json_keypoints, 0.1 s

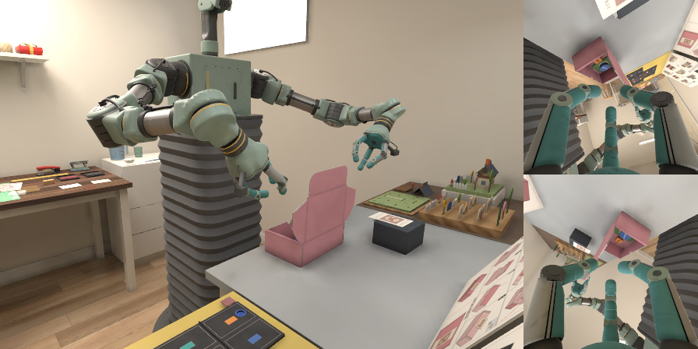R 558 -218 1047, -1 71 -70, -100 -1 0, 32, tips 0 -30 146, 18 10 145, -18 10 146. L 556 218 1045, -2 -71 -70, 100 -2 -1, 33, tips 0 24 147, 21 -12 146, -22 -12 146. Base. Camera 1034 -722 1236, -69 69 -22, 70 71 1
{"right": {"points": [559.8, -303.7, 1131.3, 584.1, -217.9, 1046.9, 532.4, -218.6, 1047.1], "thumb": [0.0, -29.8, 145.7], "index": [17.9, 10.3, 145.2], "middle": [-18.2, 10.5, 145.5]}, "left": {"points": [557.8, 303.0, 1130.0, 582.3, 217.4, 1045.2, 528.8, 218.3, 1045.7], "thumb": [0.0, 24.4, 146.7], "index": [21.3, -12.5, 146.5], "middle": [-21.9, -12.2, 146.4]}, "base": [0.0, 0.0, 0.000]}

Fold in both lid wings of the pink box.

{"right": {"points": [574.6, -261.2, 1089.8, 595.0, -176.0, 1005.2, 553.1, -176.4, 1005.1], "thumb": [0.0, -21.8, 143.7], "index": [12.0, 6.3, 142.2], "middle": [-11.2, 6.5, 142.5]}, "left": {"points": [572.8, 261.7, 1089.7, 598.1, 176.7, 1004.6, 544.4, 177.5, 1004.8], "thumb": [0.0, 24.6, 146.9], "index": [21.6, -12.8, 146.6], "middle": [-21.9, -12.0, 146.5]}}
